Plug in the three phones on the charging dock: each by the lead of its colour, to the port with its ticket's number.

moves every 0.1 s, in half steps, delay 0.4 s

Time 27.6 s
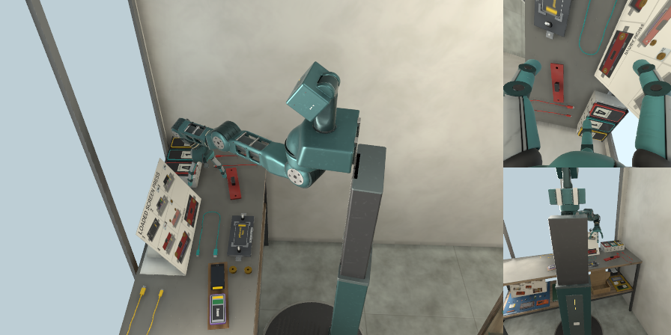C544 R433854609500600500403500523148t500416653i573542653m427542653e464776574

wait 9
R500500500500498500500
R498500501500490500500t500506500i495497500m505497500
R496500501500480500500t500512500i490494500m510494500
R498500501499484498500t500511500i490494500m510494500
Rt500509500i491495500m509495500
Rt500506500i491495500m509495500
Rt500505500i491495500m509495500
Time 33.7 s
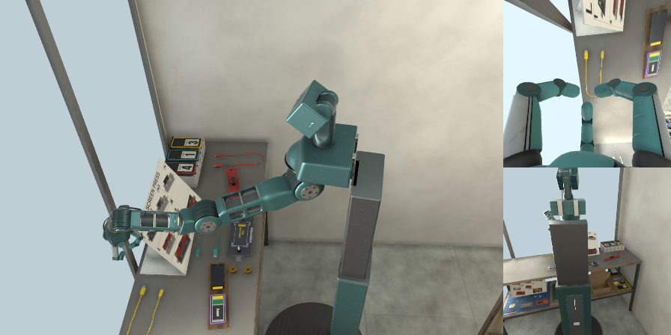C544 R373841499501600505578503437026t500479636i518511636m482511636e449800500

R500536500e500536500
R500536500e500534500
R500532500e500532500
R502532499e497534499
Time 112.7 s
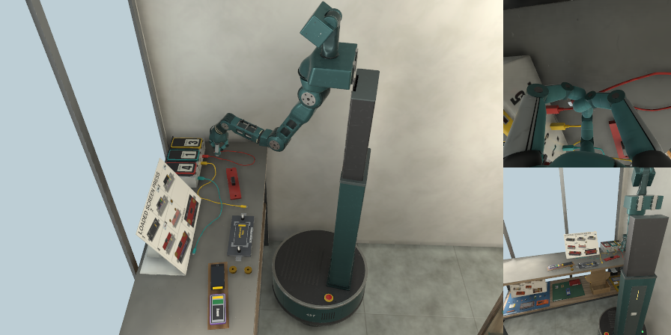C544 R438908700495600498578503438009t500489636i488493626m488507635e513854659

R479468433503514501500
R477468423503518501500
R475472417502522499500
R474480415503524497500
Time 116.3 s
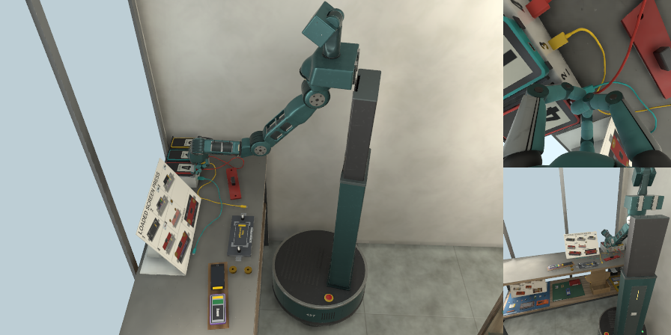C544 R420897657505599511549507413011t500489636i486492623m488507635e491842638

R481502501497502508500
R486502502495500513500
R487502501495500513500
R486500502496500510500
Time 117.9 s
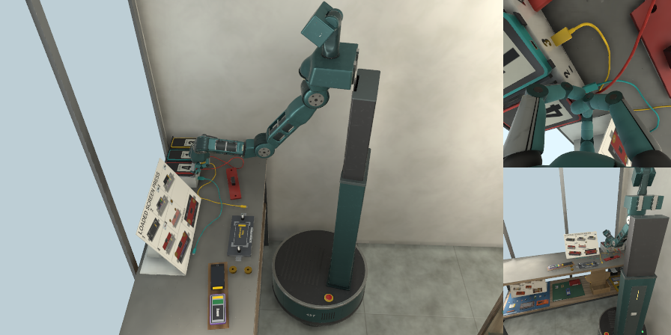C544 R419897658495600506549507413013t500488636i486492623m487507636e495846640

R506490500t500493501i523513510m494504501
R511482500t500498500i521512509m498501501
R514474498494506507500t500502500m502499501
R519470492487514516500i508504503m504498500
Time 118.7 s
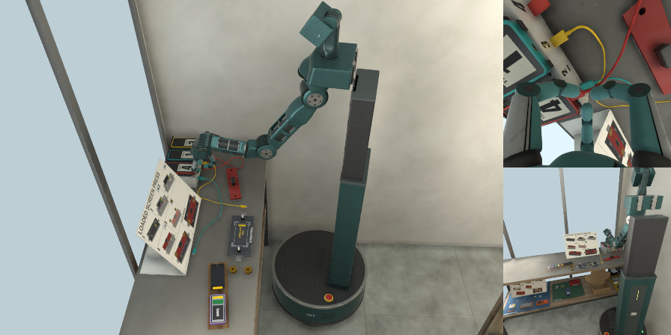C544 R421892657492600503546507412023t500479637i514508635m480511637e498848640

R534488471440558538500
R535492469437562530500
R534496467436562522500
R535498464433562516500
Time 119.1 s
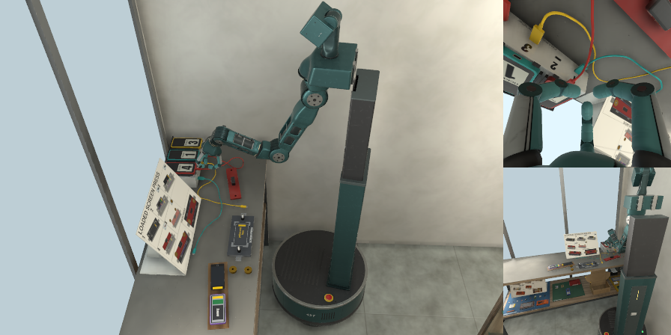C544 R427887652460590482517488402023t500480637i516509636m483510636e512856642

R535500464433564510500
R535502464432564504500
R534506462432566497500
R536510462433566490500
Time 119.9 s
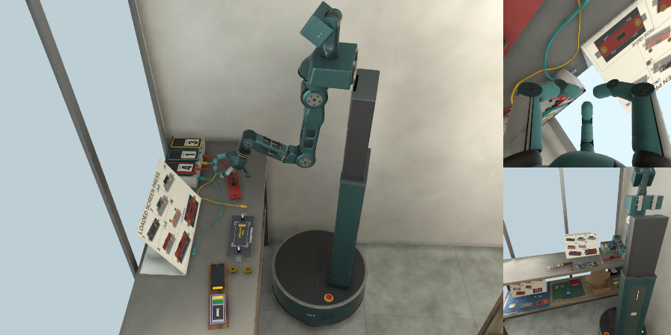C544 R441885636417552479455416471023t500480637i516509636m483510636e541863641

R535526460449562454500
R534532460455562447500
R532536461461560440500
R531538464467556434500
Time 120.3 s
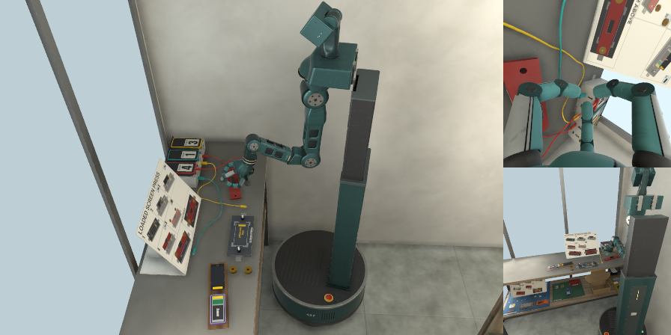C544 R449889628421561493441428535023t500480637i516509636m483510636e546863640

R528538467476550430500
R523534471483542431500
R515524479491530445500
R510514487496518463500
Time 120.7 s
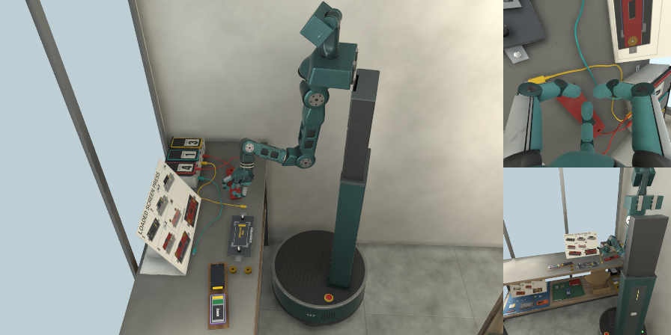C544 R457897619451587499446470579023t500480637i516509636m483510636e540863640

R507506495498510484500
R504500498498504496500
R503500501500500500500
hold
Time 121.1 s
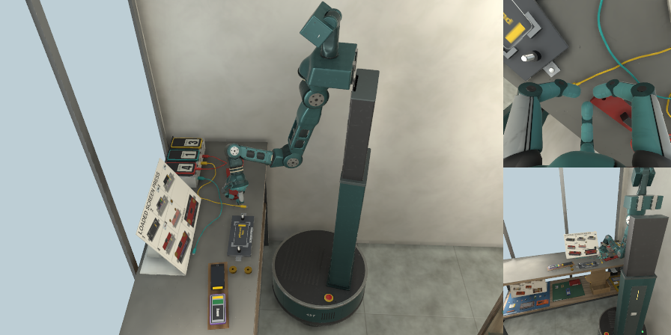C544 R463903614490599498462498593023t500480637i516509636m483510636e526860638

Ri495497501
R498500501
Ri492495494
Ri492495494
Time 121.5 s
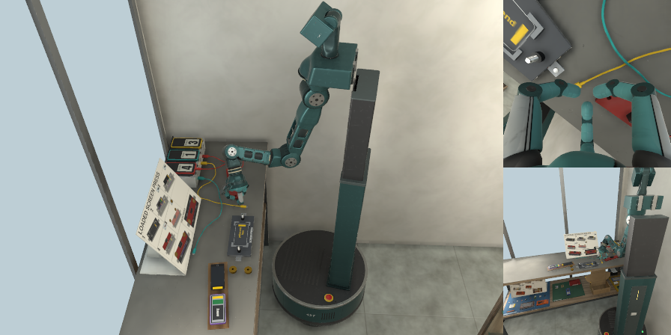C544 R464904613497600497466502594023t500480637i516509636m483510636e524860638

Ri492495493
Ri493496493
Ri493496493
Ri493496492
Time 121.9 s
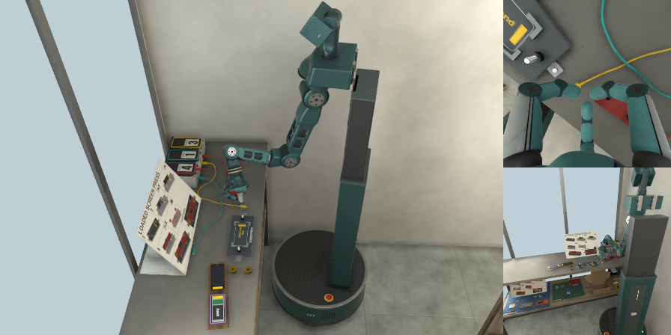C544 R464904613497600497466502594018t500480637i510506634m483510636e523860638

Ri494496492
Ri494496492
Ri494497492
Ri495497492
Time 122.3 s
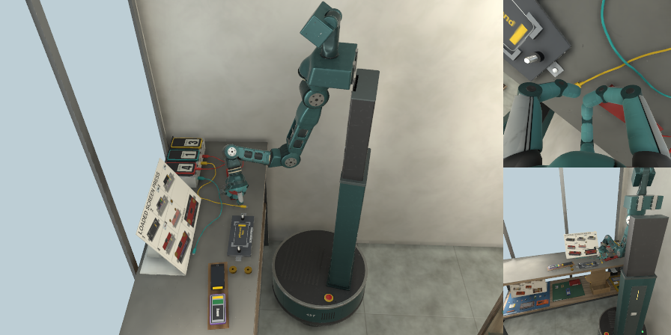C544 R464904613497600497466502594011t500480637i501501626m483510636e523860638

Ri495497492
R500502500i495497493
R504510498500500496500i495497494
R508522499501498493500i496497495
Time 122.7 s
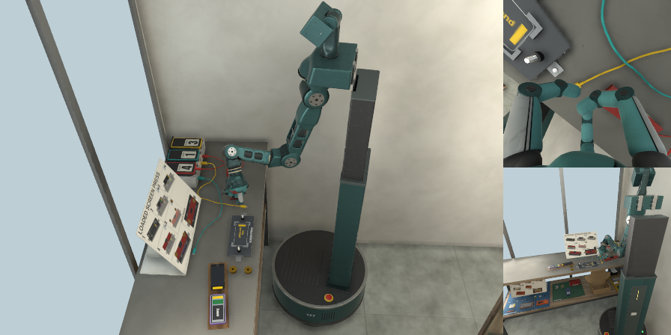C544 R464904613497600497466502594014t500480637i494497617m483510636e523860638

R511532500503498490500i496498495
R513540499503498490500i496498495
R508538499501498493500i496498494
R504530500i496498494
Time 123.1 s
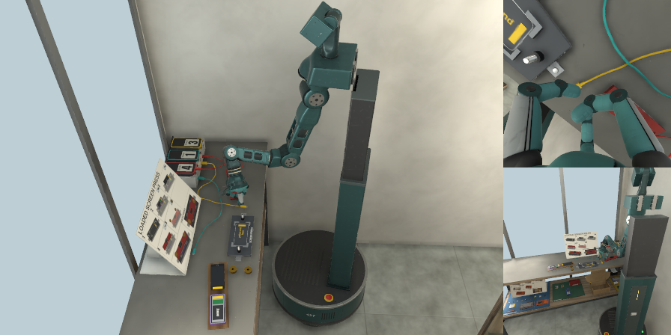C544 R464905613498600497466502594018t500480637i489494609m483510636e523860638

R500518500
R500510500
R500504500
hold
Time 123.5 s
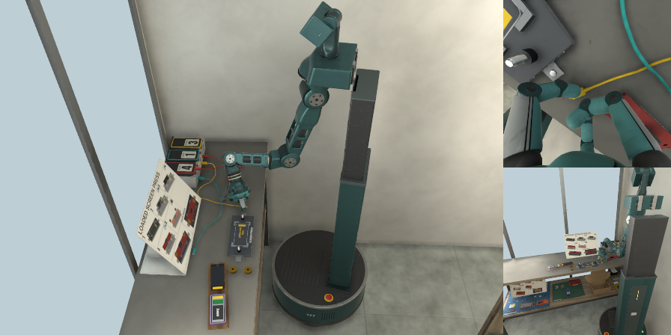C544 R466913613505600499465503594022t500480637i484491603m483510636e523860638

hold
R501504502500506500500t500506500i522513537m504498500
R503504501500510500500
R503504501500508500500t500506500
R502504499t500505501m504498501
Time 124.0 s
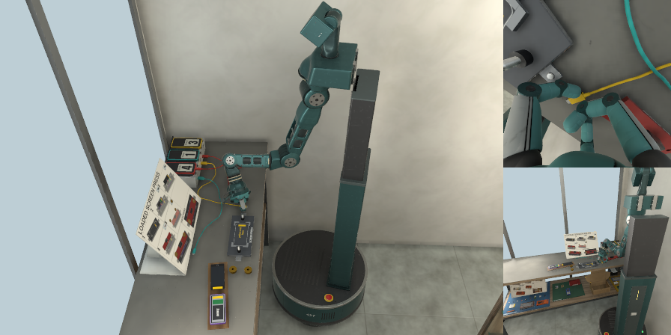C544 R466915613505600499465503594023t500481636i482490599m483510636e523860638

R504506498t500505500m499500500
Rt500504497i502501503m505497496
R504508498t500507494i496498499m510494492
Rt500510492i492496495m515491488
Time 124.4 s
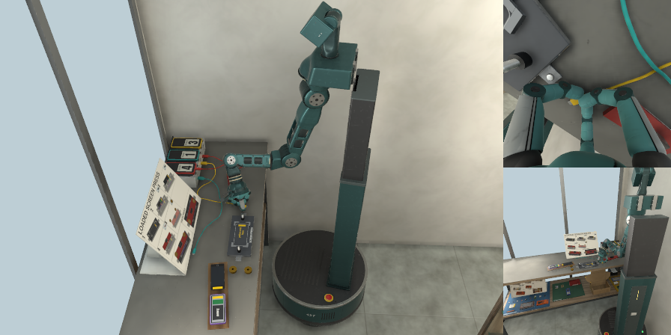C544 R467915613505600499469503595007t500485636i497498629m486508636e524860638

hold
Rt500511493i495497498m513492490
hold
hold
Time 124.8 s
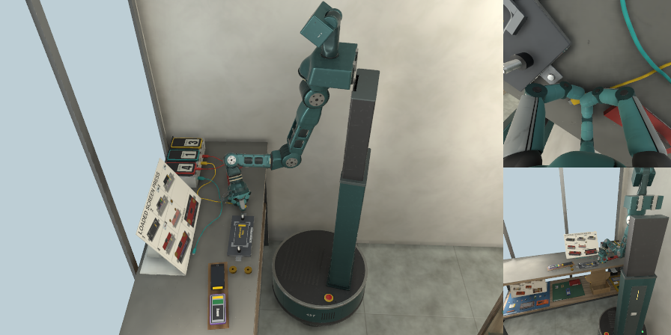C544 R467915613504600498469503595005t500487636i497498629m486508636e524860638

hold
R502502499
R502494499
R502482499
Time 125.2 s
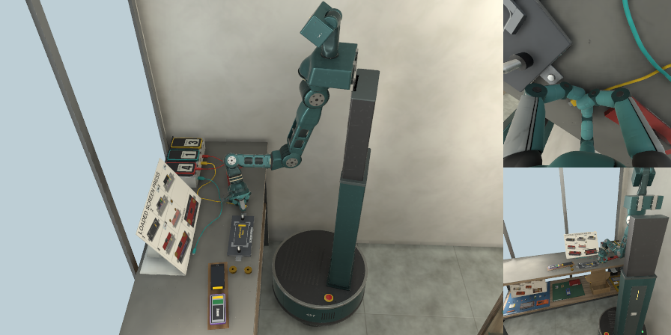C544 R467915613505600499469503595007t500488635i493496627m488507635e524860638

R499466498500496500500
R499460498500490500500
R499472498
R499490498
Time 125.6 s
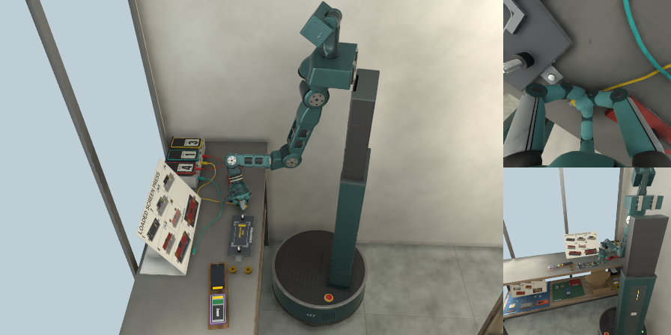C544 R467915613505600499469503595007t500488635i492495627m488507635e525860638

hold
hold
R498496505499498509500
R494488511499494520500t500511493i498499499m513492490
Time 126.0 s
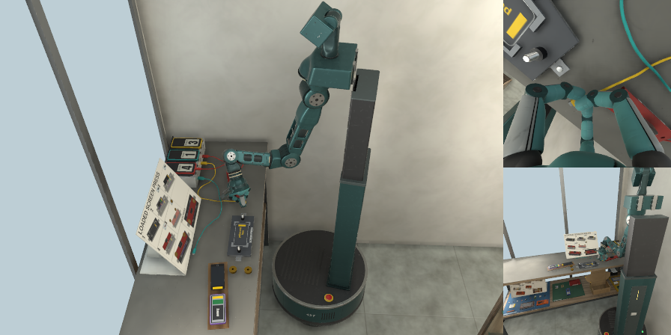C544 R467908613505600499465503594008t500488636i491495627m488507635e523860637

R491476521502490536500
R489464531503486550500
R487450542507480564500
R485438554514474572500
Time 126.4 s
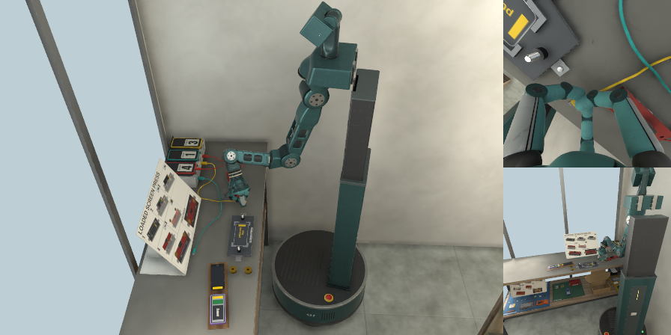C544 R467908613502600499465502594008t500488636i491495627m488507635e524860638

R482436561522468571500
R477438566532466567500
R472444570542464561500
R470450570550462555500
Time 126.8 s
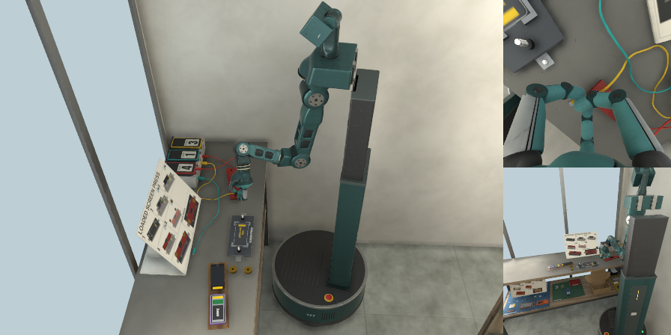C544 R463900619467595499457486589009t500488636i490494626m488507635e537863640

R471456572557460546500
R471464572563458537500
R469472573566458529500
R469478571570458523500
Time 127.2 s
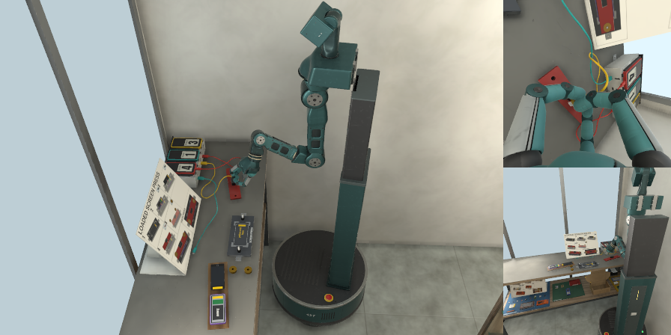C544 R458887631430571503453451574009t500488636i489494626m488507635e553863640

R468484569573458514500
R470492569571458505500
R469498567571458499500
R470504564571458493500
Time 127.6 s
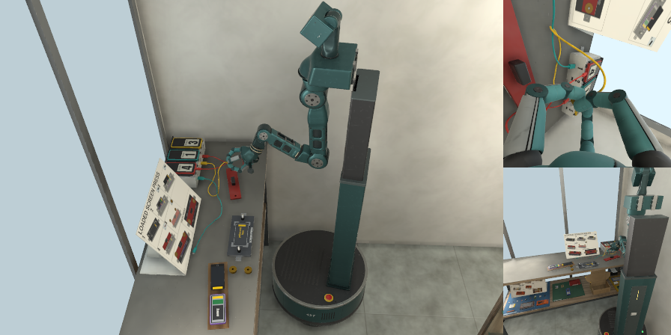C544 R452878647410544502459414530009t500488636i489494626m488507635e555863638

R472508563570456487500
R472512563570456480500
R471518561567456475500
R472522559565456469500
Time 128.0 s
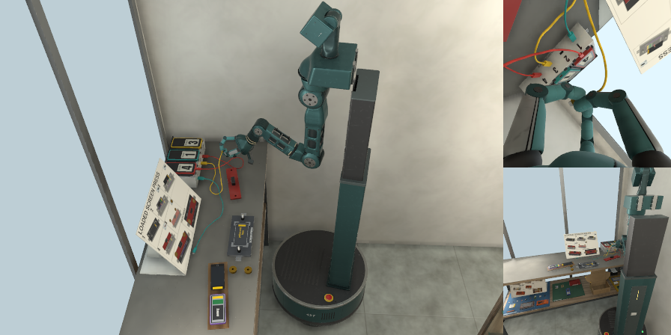C544 R444874664408537491468413463009t500488636i489494626m488507635e548863640

R473524556560456462500
R472528554557456460500
R472532553553456455500t500511492m513492491
R472536553549456450500
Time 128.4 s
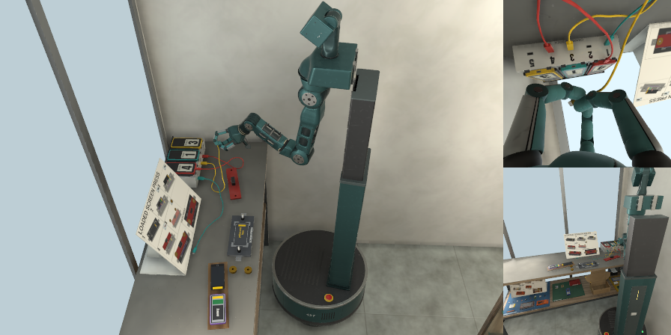C544 R438877677418556485480448417009t500488636i489494626m488507635e536862645

R473540550540456445500
R473544545534458441500
R478540537527462444500
R485532528519468451500
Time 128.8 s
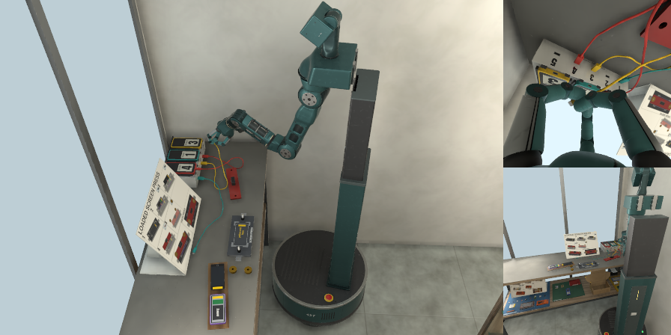C544 R433884690444582491503491400009t500488636i489494626m488507635e522859652

R492520518512476465500
R498510512508486477500
R500504506504494488500
hold
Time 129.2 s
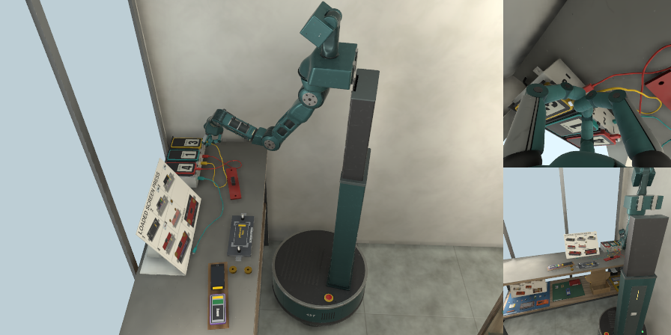C544 R428894700484599502534508406009t500488636i489494626m488507636e504849658

hold
hold
R493500499t500513489i498499498m515490488
R487500499t500514489m516490488
